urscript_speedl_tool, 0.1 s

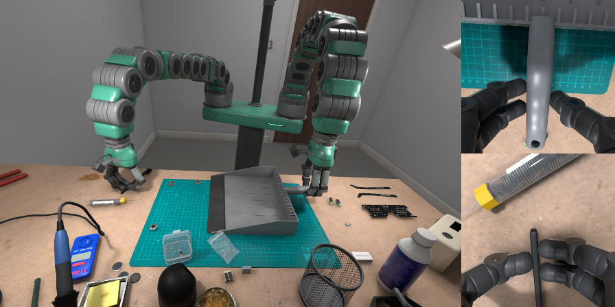R -278 415 502, 0 100 0, -96 0 28, 3, tips 0 -12 130, 12 8 131, -12 8 131. L 250 357 483, 0 100 0, -4 0 100, 20, tips 0 19 146, 12 -18 147, -12 -18 147. Camera 1214, 4 48 88, 100 -7 0

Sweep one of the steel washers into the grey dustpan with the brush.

speedl(in_tool([0.000, -0.001, 0.000, 0.00, 0.00, 0.00]), a=5) # right
rq_move(255) # right
set_thumb([0.000, 0.065, -0.045]) # right
set_index([0.000, -0.047, -0.029]) # right
set_middle([0.000, -0.047, -0.029]) # right
speedl(in_tool([-0.001, 0.000, 0.000, 0.00, 0.00, 0.00]), a=5) # left
rq_move(246) # left
set_thumb([0.000, -0.034, -0.018]) # left
set_index([0.000, 0.019, -0.014]) # left
set_middle([0.000, 0.019, -0.014]) # left
